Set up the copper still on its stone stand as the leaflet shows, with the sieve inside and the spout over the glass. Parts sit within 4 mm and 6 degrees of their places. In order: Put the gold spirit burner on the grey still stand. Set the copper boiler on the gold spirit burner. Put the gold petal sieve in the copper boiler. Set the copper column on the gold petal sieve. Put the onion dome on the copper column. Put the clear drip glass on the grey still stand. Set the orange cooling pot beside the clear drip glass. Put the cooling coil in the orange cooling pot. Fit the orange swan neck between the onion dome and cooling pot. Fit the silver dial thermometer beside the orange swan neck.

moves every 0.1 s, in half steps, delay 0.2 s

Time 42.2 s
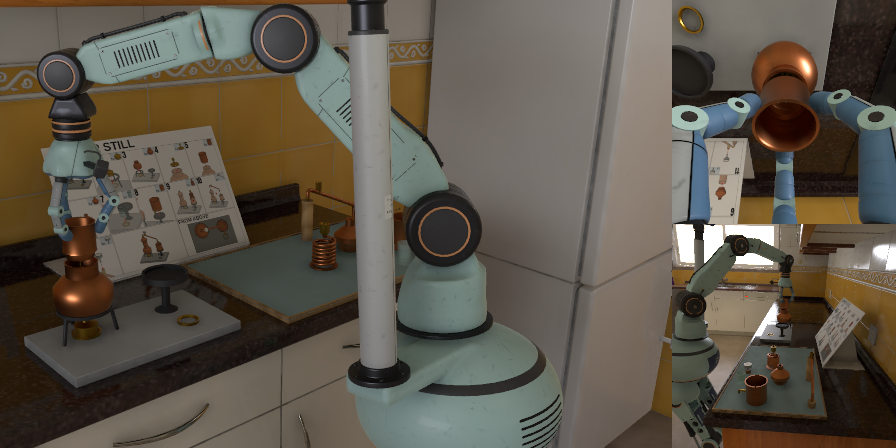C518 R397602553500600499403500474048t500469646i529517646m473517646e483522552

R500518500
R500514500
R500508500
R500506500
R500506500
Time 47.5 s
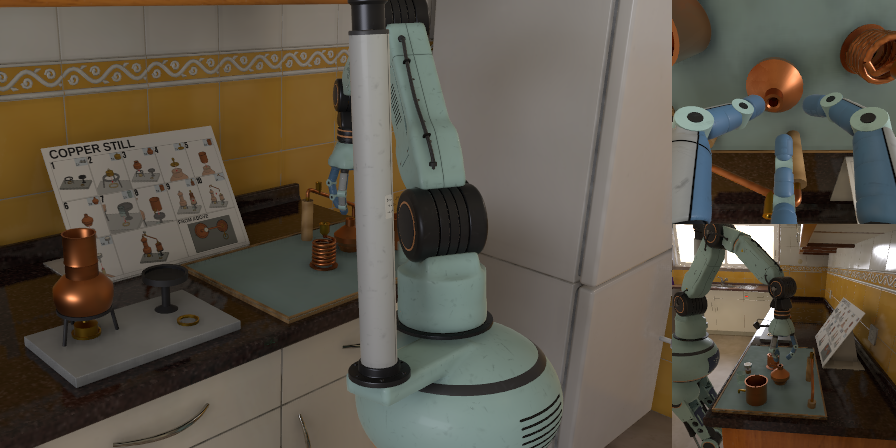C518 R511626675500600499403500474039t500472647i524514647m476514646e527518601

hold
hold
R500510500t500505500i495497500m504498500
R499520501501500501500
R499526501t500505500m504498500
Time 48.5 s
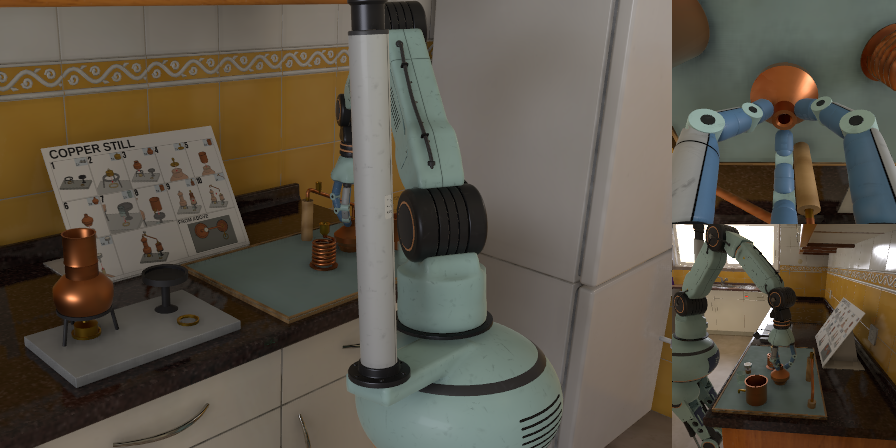C518 R512634676500600500403500474023t500481647i516509647m482511647e527522605

Rt500499500i500500499m504497500
Rt500502499i497498498m501500499
Rt500509497i489494495m507496496
Rt500511495i485491493m511494493
Rt500512495i485491492m513492493
Ri485490492m514492492
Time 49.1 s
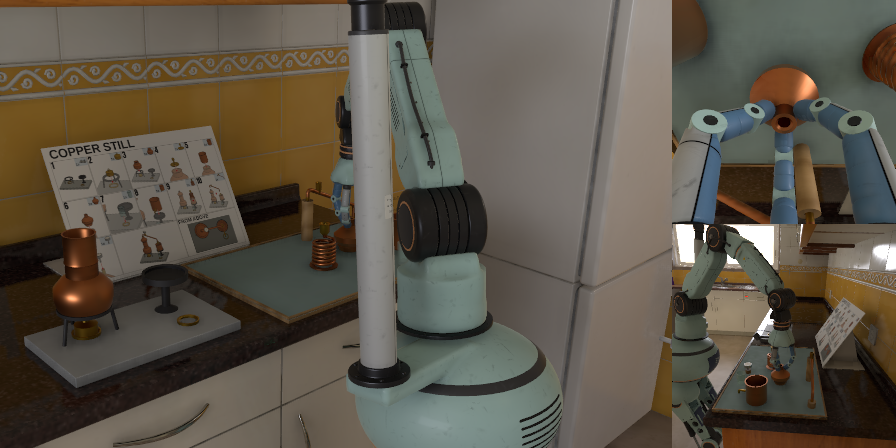C518 R512635676500600500403500474018t500483647i515509647m485508646e527522606

hold
Rm514493493
R500496500
R499476499
R494450495
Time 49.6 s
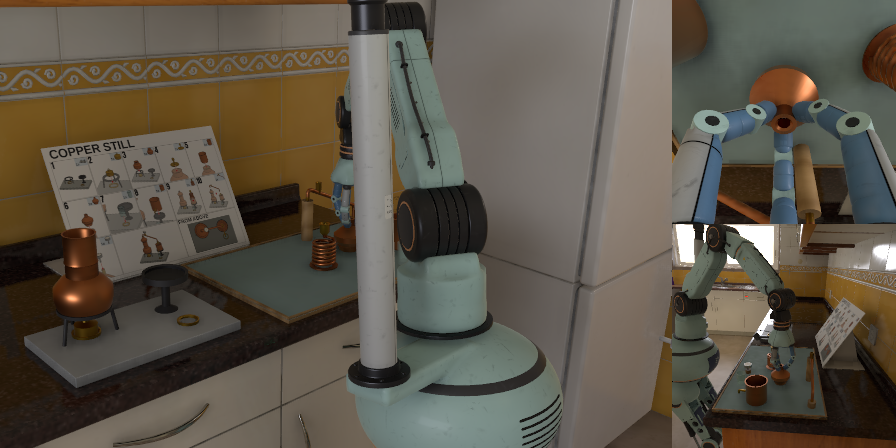C518 R512635676500600500403500474017t500484646i514509647m486507646e527522606

R485428483
R475416471
R462416459t500514494i483488490m515493492
R452424449t500515492i481487488m517492490
R443434441t500517492i479486487m519491489
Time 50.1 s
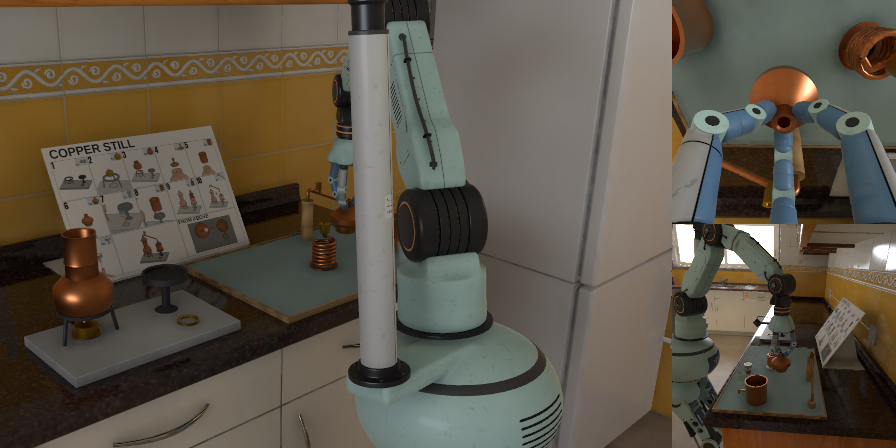C518 R509620673500600501403500474017t500483647i514509647m486507646e527516598

R436440434
R434450430
R433456428
R430462426
R427466426
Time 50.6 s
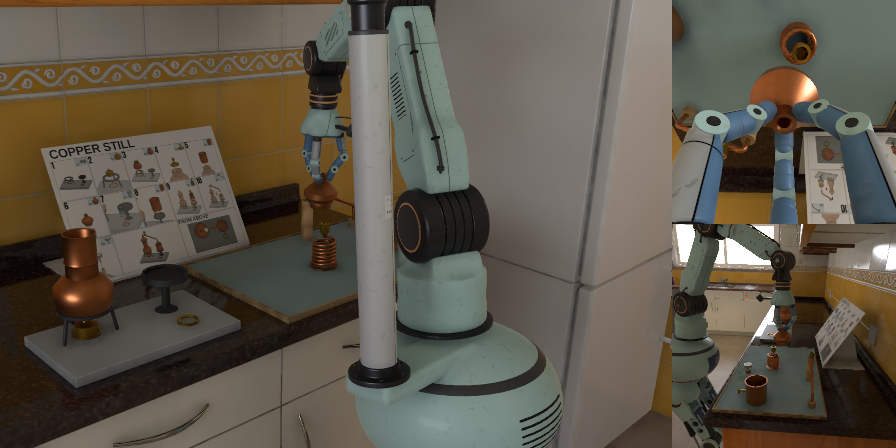C518 R493603656500600501403500474016t500484647i513509647m486508646e526507581

R427472423
R427474423
R426478422
R427480423
R426482424
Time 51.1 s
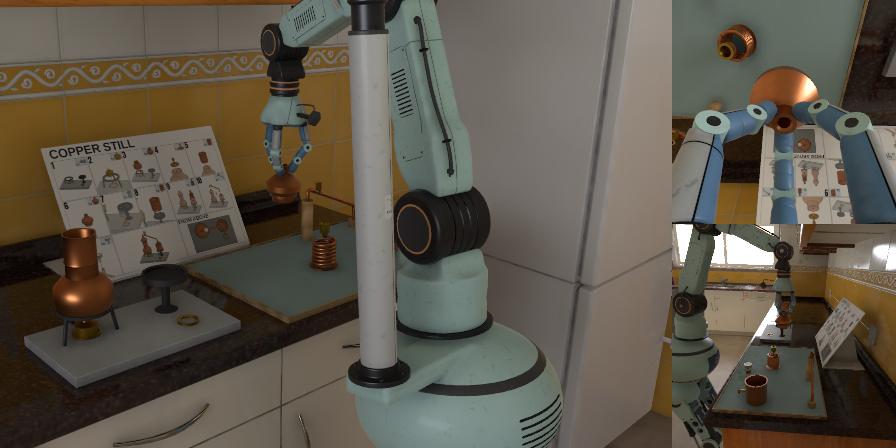C518 R474594635500600501403501474016t500484647i513509647m486508646e525503569

R424484423496500502500
R424486423t499516491i480485486
R427486423
R424488420
R424490420
